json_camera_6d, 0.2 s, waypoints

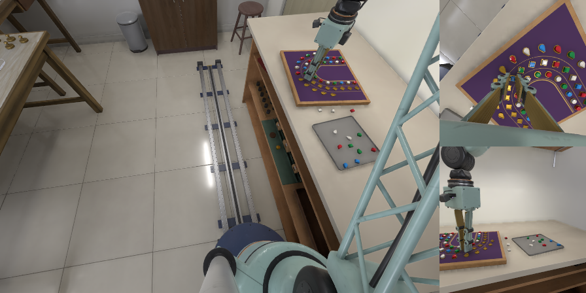R 442 -354 842, 0 47 88, 68 -65 34, 19. Base. Camera 625, 0 -47 -88
{"arm": {"position": [0.442, -0.354, 0.842], "rotation": [-0.732, -0.598, 0.326, 0.681, -0.646, 0.344], "gripper": 0.019}, "base": [0.000, 0.000, 0.000]}

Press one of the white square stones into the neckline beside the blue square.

{"arm": {"position": [0.444, -0.357, 0.828], "rotation": [-0.741, -0.590, 0.321, 0.672, -0.654, 0.348], "gripper": 0.019}, "base": [0.000, 0.000, 0.000]}
